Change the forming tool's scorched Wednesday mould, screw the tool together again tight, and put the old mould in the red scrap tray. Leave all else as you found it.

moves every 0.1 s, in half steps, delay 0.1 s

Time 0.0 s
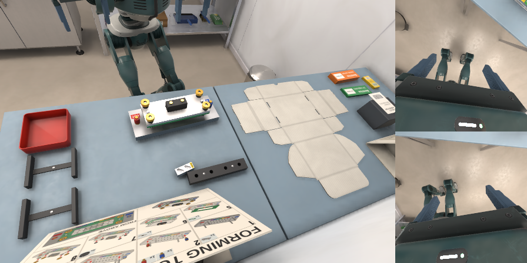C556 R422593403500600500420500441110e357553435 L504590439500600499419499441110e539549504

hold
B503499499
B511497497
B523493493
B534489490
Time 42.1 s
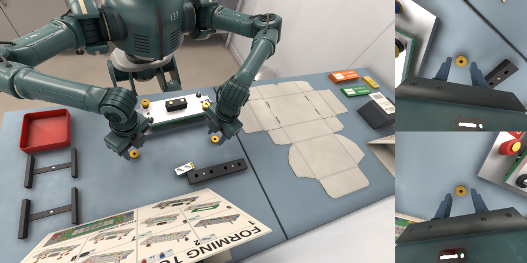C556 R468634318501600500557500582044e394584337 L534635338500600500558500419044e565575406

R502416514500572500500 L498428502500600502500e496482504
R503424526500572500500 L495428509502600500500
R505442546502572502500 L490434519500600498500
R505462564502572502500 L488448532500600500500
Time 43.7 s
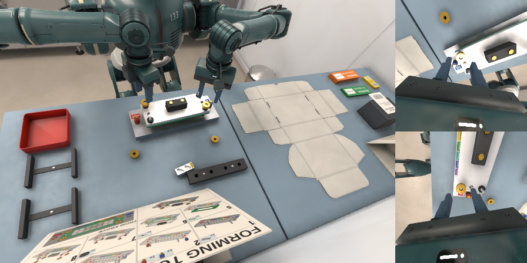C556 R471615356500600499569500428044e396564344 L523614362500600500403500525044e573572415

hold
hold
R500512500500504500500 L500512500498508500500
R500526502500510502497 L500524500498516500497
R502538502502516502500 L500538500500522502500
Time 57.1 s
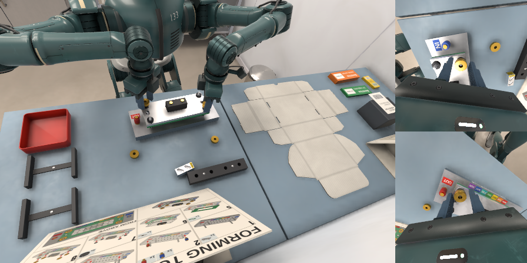C556 R472625357500600500554500584037e398573339 L523624361500600500490500400037e573570417

R500498502500620502500 L500500500500620500500
R500500500502620502500e497474512 L498500500502620500500e504518496
R500500498502618502500 L500500500500618500500
R500500500502618502500 L500500500500618500500
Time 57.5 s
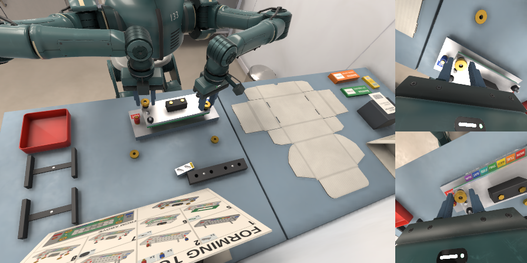C556 R472625357500600500599500510037e398568341 L523624361500600500416500446037e574574416

R500500500502616502500 L500500500500616500500
R500500500502606502500 L500500500502606500500e502512496
R500500502500586502478 L500500500502586500478
R500500500500544502500 L500500500500544500500
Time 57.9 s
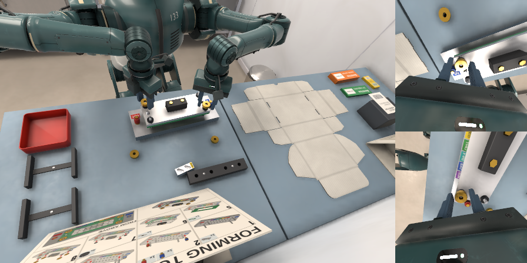C556 R472625357500600501574500432037e397563344 L523624362500600500404500527037e575578415

R500500500500502500500 L500500500500502500500
R498500500500456498500e498504498 L502500500500456500500
R498500500498420498500 L502500500500420500500
R500500500498396498500 L502500500500396500500
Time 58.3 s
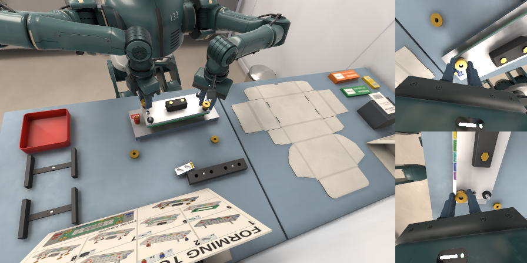C556 R472625357500600500569500428027e397563344 L523624362500600500405500533026e575578415

R500500498498384498500 L502500500500384498500e497478506
R500500498498382496500 L500500500500382498500
R502500498498380496500 L500500500500380498500
R502500498498380496500e499520492 L500500500500380498500e493476505
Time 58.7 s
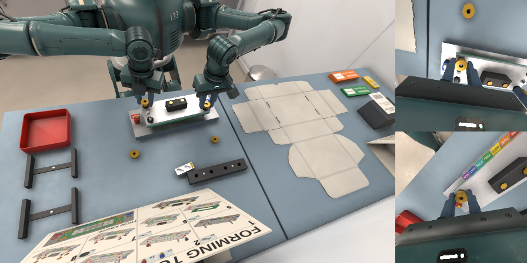C556 R471625357499600501600501501027e398568341 L523624362500600500411500454026e574574416

R504500498497382494500 L500500500500380498500
R504500500499382494500 L500500500500380498500
R506500499499380494500e499522492 L500500500500380498500e491474505
R506500499499380494500 L500500500500382500500
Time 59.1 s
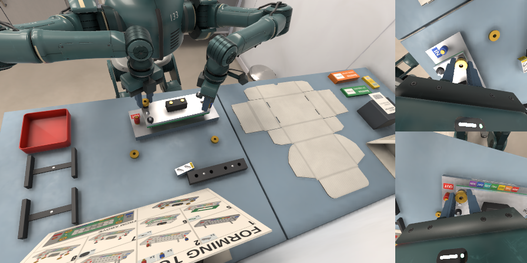C556 R471625357498600500562501578027e398572339 L523624362500600500481500402026e573570417

R506500501499380494500 L500500500500380500500
R506500501502380496500e501520494 L500500500500380500500e489474505
R506500503502380496500 L500500500500380500500
R506500503502378496500 L500500500500380500500
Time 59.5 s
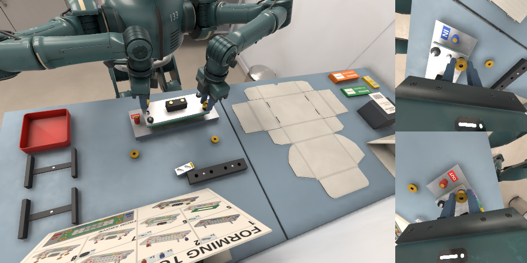C556 R471625357499600499479501598027e399576338 L523624362500600500563500423026e571565418

R506500503502380496500 L500500500500382498500e485470506
R507500505500380496500 L500500500500380498500
R505500506500380496500e506516495 L500500500500380498500
R505500506502380496500 L500500500500380498500
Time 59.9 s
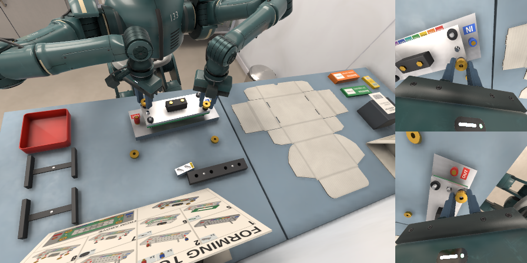C556 R471624356499600499411500545027e400581336 L523623362500600501600500501026e569559420

R505500507502380496500 L502500500500380498500
R503500508500378496500e506516495 L502500500500380498500e475464509
R503500508500380496500e506514497 L502500500500382498500
R501500506502380498500e504514498 L502500500500380498500
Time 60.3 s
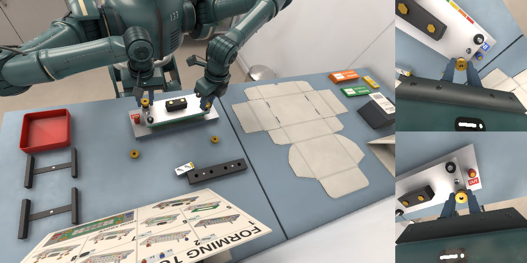C556 R472624356499600499409499459027e401585335 L523623362499600500562500578026e565552422

R501500506502380498500 L502500500500382498500
R501500506502394498500 L502500500500396498500
R501500506502414498500 L502500500502416498500
R498500504502450498500 L502500500502448498500
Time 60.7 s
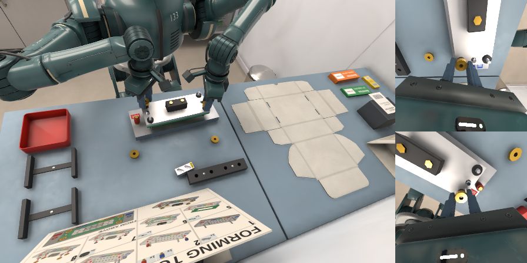C556 R472624357500600499470499405027e402588335 L523623361499600500483500599026e559546424

R498500504502482500500
hold
hold
R498500504502506500510 L502500500500506498510
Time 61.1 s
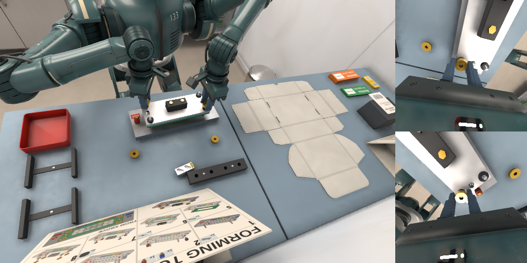C556 R472624357500600499493499400027e403590335 L523623361499600500461500592026e557544424

R498500504502516500500 L502500500500516498500
R500500502502546502500 L500500502502548500500
R500500500502580502500e494484503 L500500502502580500500
R500500500502602502500 L500500500500602500500
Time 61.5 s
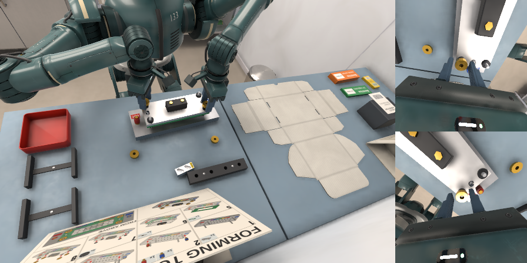C556 R472624357500600500476500403037e402589335 L523623362499600500477500597036e558545424

R500500500502614502500 L498500500500614500500
R500500500502618502500 L500500500502620500500e523530491
R500500500500620502500e493478505 L502500500502620500500
R500500500500622502500 L500500500500620500500
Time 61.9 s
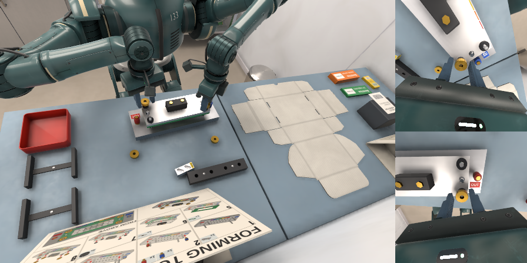C556 R472624357500600500414500450037e401586335 L523623362500600501554500584036e564552422

R500500500502620500500 L500502500500620502500
R500500500502618500500e493480507 L500502500500618502500
R500500500502620502500 L500500498500620500500
R500498500502620502500 L500500500500620500500e511522493
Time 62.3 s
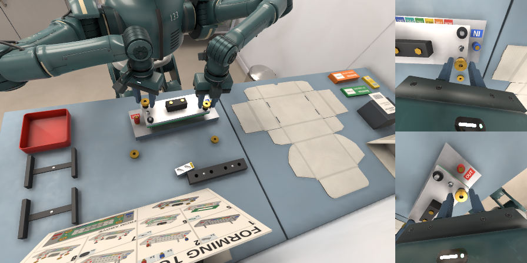C556 R472624357500600500407500536037e400581336 L523623362500600500599500511036e569559420

R500500500502618502500 L500500500500618500500
R500500500500620502500 L500500500500620500500
R500500500500620502500e497476508 L500500500502620500500
R500500500502618502500 L500500500502618500500
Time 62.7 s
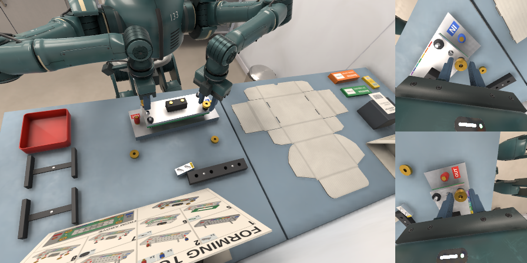C556 R472624357500600500469500595037e399577338 L523623362501600500571499429036e571564418

R500500500502618502500 L500500500500618502500e507520495
R500500500502622502500 L500500500500620502500
R500500500500622502500 L500500500500622500500
R500500500500618502500e497476510 L498500500500620500500
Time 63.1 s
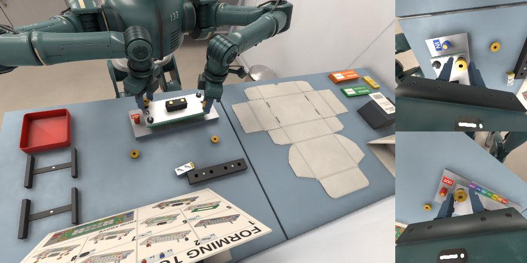C556 R472624357500600500555500584037e398573339 L523623362500600500490500401036e573569417

R500500500502618502500 L500500500500618500500
R500498500502620502500 L500500500502620500500e501514494
R500498500502620502500 L500500498502620500500
R500500500502618502500 L500500498500618500500
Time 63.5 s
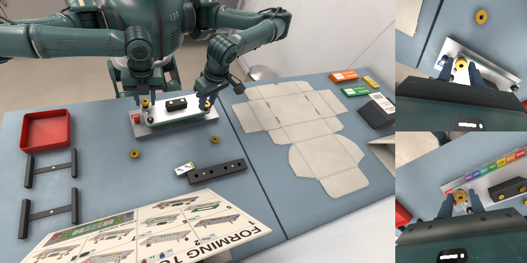C556 R472624357500600500599500510037e398568341 L523623362500600500416500446036e574574416

R500500500502616502500e500472514 L500502500500618500500
R500500500502604502500 L500500500500604500500
R500500500500586502478 L500500502500586500479
R500500500500546500500 L500500500500546500500
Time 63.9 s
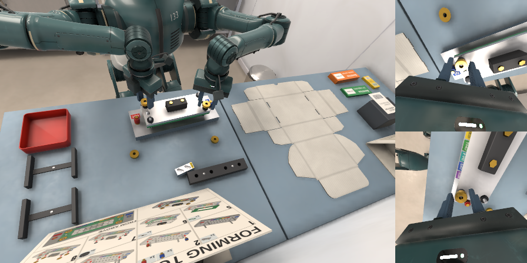C556 R472624357500600500574500433037e397563344 L523623361500600500403500526036e575578415

R500500502500502500500 L500500500500502500500
R500500500500456500500 L502500500500456500500e498488504
R500500500500420498500 L502500500500420500500
R500500500498398498500 L502500500500396500500
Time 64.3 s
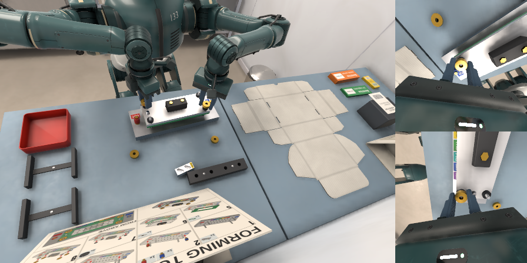C556 R472624357500600500570500428026e397563344 L523623362499600500405500533027e575578415

R500500500498388498500e501518490 L500500500500386500500
R502500500498380496500 L500500500500380498500
R502500500498380496500 L500500500500380498500e494476505
R502500498498380496500 L500500500500380500500
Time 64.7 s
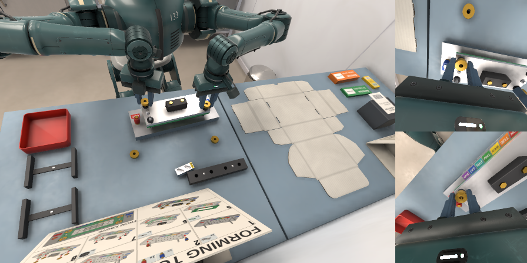C556 R471624357499600500600501501026e398567342 L523623362500600500411500454027e575575416

R504500500499380494500 L500500500500380500500
R504500500499380494500e499520492 L500500500500380498500e491474505
R504500500499382494500 L500500500500382498500
R506500499500380496500 L500500500500380500500
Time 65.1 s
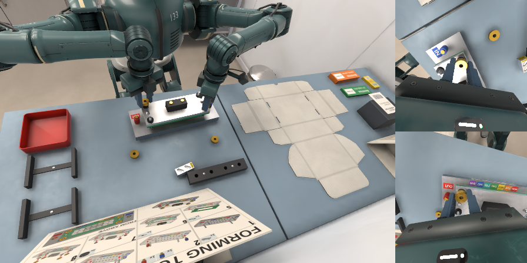C556 R471624357499600500562501578026e398572340 L523623362500600500480500402027e573570417

R506500499500380496500 L500500500500382500500e491474507
R506500501500380496500 L500500500500380500500
R506500501500382496500e503518494 L500500500500380500500
R506500501502380496500 L500500500500382498500
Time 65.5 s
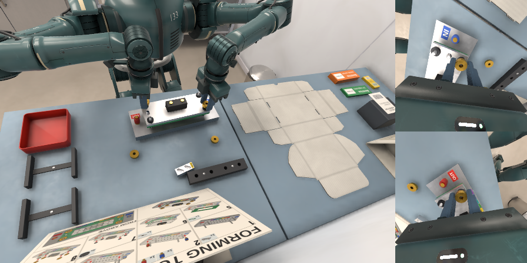C556 R471624357499600499478500598026e399577338 L523623362500600500564500423027e572565418

R506500503502380496500 L500500500500382498500
R506500503500380496500e504518496 L500500500500380498500e483470508
R506500503500380496500 L500500500500380498500
R504500504502380496500 L500500500500380498500
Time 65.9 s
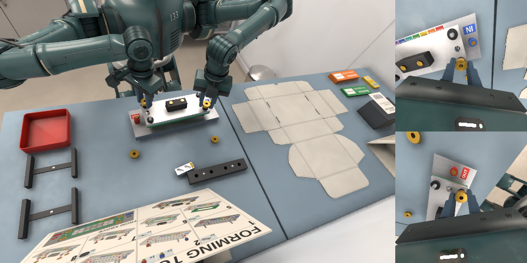C556 R471624357499600499411499545026e400581336 L523623362500600501600500501027e569559420

R504500504502380496500e502518496 L502500500500382498500e479466508
R504500504502380496500 L502500500500382498500
R504500504502380496500 L502500500500380498500
R502500504502380496500e502520496 L502500500500380498500
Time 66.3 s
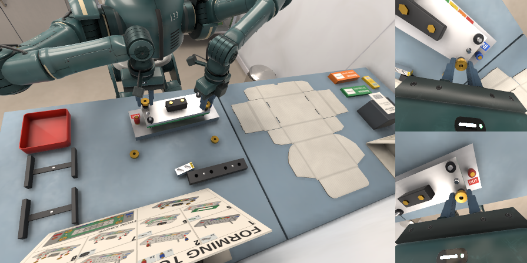C556 R472624357499600500409498459026e401585335 L523623362499600500563501578027e565553422

R502500504502382496500 L502500500500382498500
R502500504502394496500 L502500500502394498500
R502500504502412496500e500514498 L502500500502414498500
R502500502502448498500 L502500500502450498500
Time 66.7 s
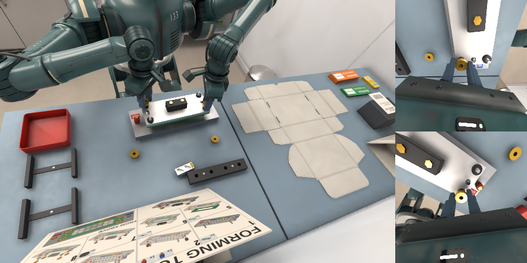C556 R472624357499600499470499405026e403589335 L523623361499600500483500599027e560546423

L502500500500482498500
hold
hold
R500500502502504500510 L502500500500506500510
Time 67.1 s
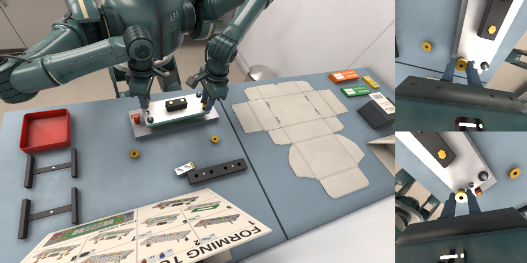C556 R472624357500600499492499400026e403589334 L523623361499600500461500592027e557544424

R500500502502516500500 L502500500500516500500
R500500500502548500500 L500500500500546500500
R500500500502580500500 L498500500500580500500e515516494
R500500500502602502500 L500500500500602500500
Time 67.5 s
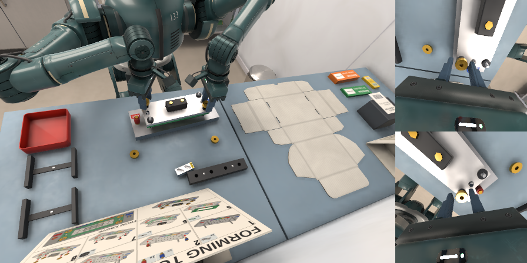C556 R472624357500600500476500403036e402589335 L523623361499600500477500597037e559546423

R500500500500612502500e494478505 L500500500500612500500
R500500500500618502500 L500500500500618500500
R500500500502620502500 L500500500500620500500
R500500500502620502500 L500500500500620500500
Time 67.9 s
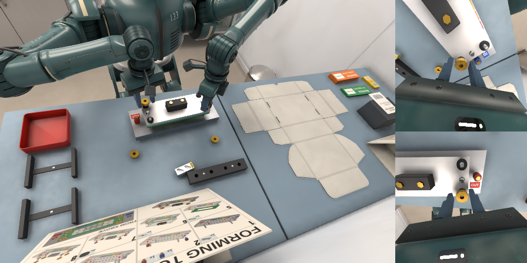C556 R472624357500600500414500450036e401585335 L523623362499600500554500584037e564552422

R500500500500620502500e491478505 L500500500500620500500
R500500500500618502500 L500500500500618500500e513524492
R500500500502620500500 L500500500500620500500
R500500500502620500500 L500500500502620500500
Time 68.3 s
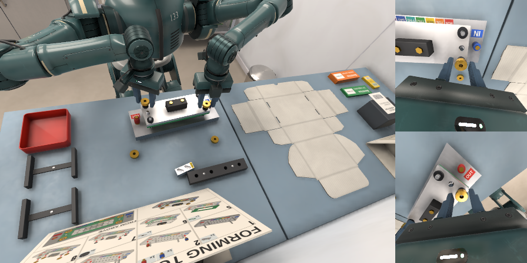C556 R472624357500600500406500535036e400581336 L523623362500600500599500512037e568558420

R500500500502618502500 L500500500502618500500
R500500500502620502500e497476508 L500500498500620500500e511524495
R500500500500620502500 L500500500500620502500
R498498500500618502500 L500500500500620502500
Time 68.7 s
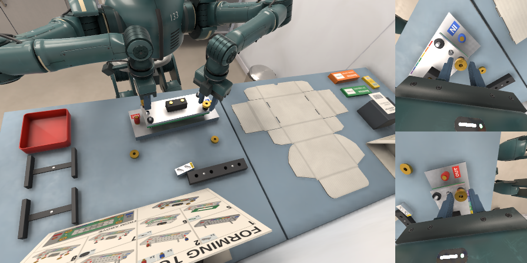C556 R472624357500600500468500595036e399577338 L523623361501600500572499430037e571564418

R500498500502620502500 L500500500500620500500e507520495
R500500500502620502500 L500500500500620500500
R500500500502616502500e497474510 L500500500502616500500
R500500500502604502500 L500502500502604500500
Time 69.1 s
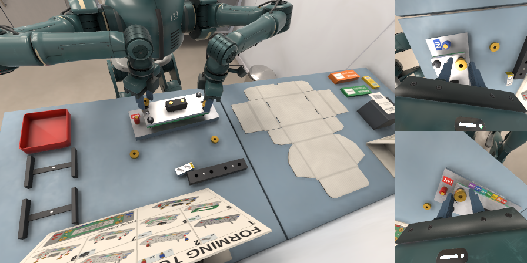C556 R472624357500600500553500585036e398573339 L523623362500600499491500400037e573569417

R500500500500586502479 L500500500500586500478
R500500500500544500500 L500500500500544500500
R500500500500502500500 L500500500500502500500
R502500502500456498500 L500500500500456500500
